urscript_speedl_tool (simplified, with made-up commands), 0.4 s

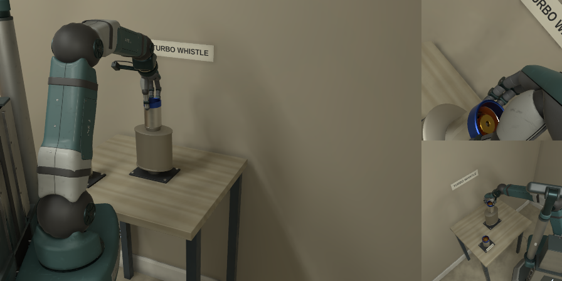R -192 434 1310, 0 100 1, 20 -1 98, 49, tips 16 9 124, 24 72 125, 5 75 125. Base. Camera 1458, 1 40 92, 100 -2 0

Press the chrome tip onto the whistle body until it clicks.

speedl(in_tool([0.001, 0.001, -0.007, 0.00, 0.00, 0.00]), a=5)
rq_move(163)
set_thumb([-0.007, -0.092, 0.039])
set_index([0.007, 0.056, 0.025])
set_middle([-0.001, 0.035, 0.012])
set_base([0.000, 0.000, 0.000])
